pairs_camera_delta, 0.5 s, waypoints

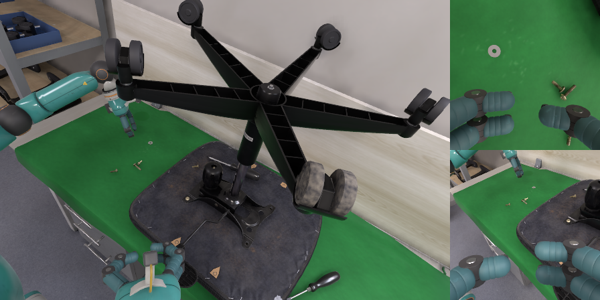R -147 186 468, -33 -25 91, 94 -4 33, 20, tips 0 -21 129, 12 16 130, -12 16 130. L -344 -62 946, 21 80 56, 32 48 -81, 20, tips 0 20 129, 12 -17 130, -12 -17 130. Camera 747, 15 -71 -69

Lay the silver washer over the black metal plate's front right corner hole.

R: position x=+0 y=+0 z=+0 grip=-1 thumb thumb_x=+0 thumb_y=+2 thumb_z=+1 index index_x=+0 index_y=+2 index_z=+1 middle middle_x=+0 middle_y=+2 middle_z=+1 | L: position x=+31 y=+0 z=+61 rotation rx=+13.1 ry=-10.5 rz=+13.8 grip=-1 thumb thumb_x=+0 thumb_y=-1 thumb_z=+0 index index_x=+0 index_y=-1 index_z=+0 middle middle_x=+0 middle_y=-1 middle_z=+0
